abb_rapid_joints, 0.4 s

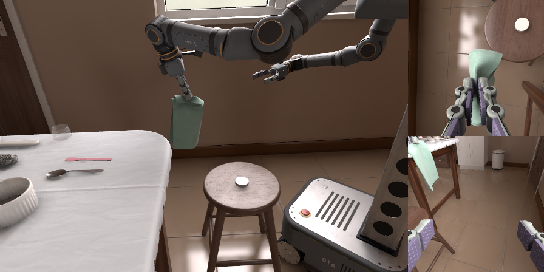R joints 7 10 70 89 -63 86, 548 -95 718, 46 85 -26, 87 -48 -5, 106. L joints 31 36 64 52 -105 37, 524 403 782, -2 -38 -93, -75 62 -23, 6. Torso joints 644. Camera -100 970 1054, 62 -63 -46, -73 -68 -4
T_ROB_R: MoveAbsJ [6.8,9.6,70.4,89.0,-63.0,86.4], vmax, fine, tool0;
T_ROB_R: g_MoveTo 105.9;
T_ROB_L: MoveAbsJ [30.6,35.6,63.8,52.1,-104.7,37.4], vmax, fine, tool0;
T_ROB_L: g_MoveTo 6.4;
Set_torso [643.6];

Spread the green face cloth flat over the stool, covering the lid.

T_ROB_L: MoveAbsJ [22.2,32.0,61.7,54.7,-102.0,54.0], vmax, fine, tool0;
T_ROB_L: g_MoveTo 5.3;
